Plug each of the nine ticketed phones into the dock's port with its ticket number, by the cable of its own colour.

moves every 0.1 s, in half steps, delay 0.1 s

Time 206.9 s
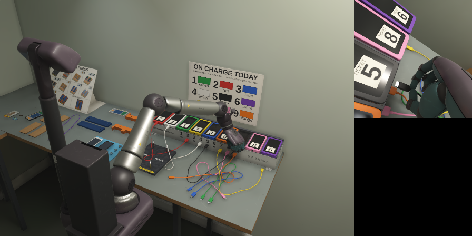C530 R573734563492600504579509439000t516538607i520551609m507546562r490544556l478542550e476655540

R504500511
R504500509
Rt503514491i502486489
Rt504517490i503484488
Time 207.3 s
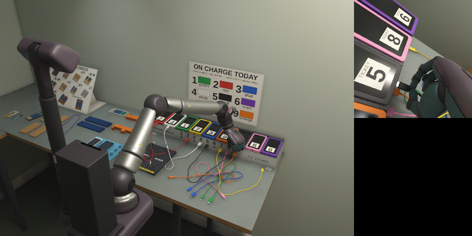C530 R574733565492600505578510439000t516538607i520552609m507546562r490544556l478542550e477656540

R501498506t504519488i503482486
R501498504t505521486i504481484
Rt505523484i505479482
R501498504t506523483i506478481
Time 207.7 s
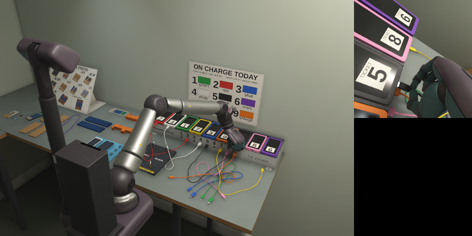C530 R574734565492600505578510439000t515539607i519552609m507546562r490544556l478542550e478657540

R503498509
R504498513
R506496513
hold
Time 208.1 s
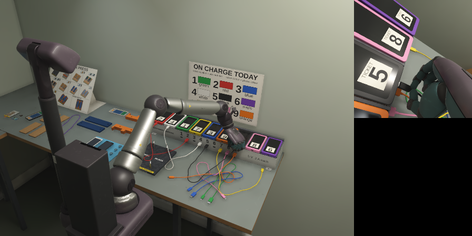C530 R575733566492600505579510439000t515539607i519552609m507546562r490544556l478542550e478657540

R502498502
R500498498
R501498496
hold
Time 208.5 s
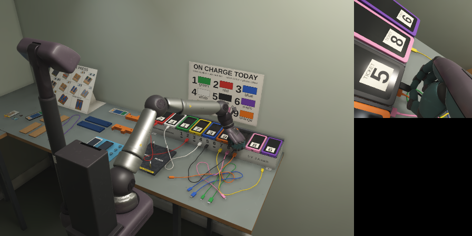C530 R575733566492600506579510439000t515539607i519552609m507546562r490544556l478542550e478657540

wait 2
Rt505521485i505481483m500499501r500499501l500500501
Rt504511493i503491491m500500502r500498503
Rt503499498i500505497m500497507r500499505l501498505
Rt502493501i499510499m499499510r500498505l501497508
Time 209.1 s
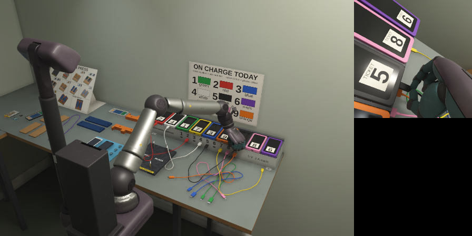C530 R575733566492600506579510439000t515539607i519552608m507545564r490542558l478542552e478657540

Rt502492502i499510500
Rt502493501r500500502
Ri500501500m500500502r500500502
R498500498t500500499r500500502
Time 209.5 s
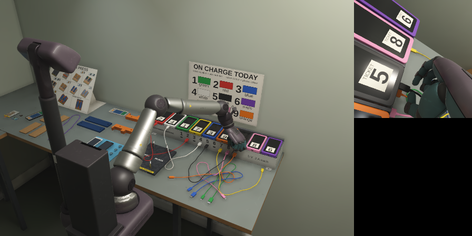C530 R575733566492600506579510439008t518531607i518563608m506544573r490541563l478539559e478657540

Rr500500502
Rt500502499r500500502
Rt500501500
hold
R498492498497492495500
R496482497492476486500
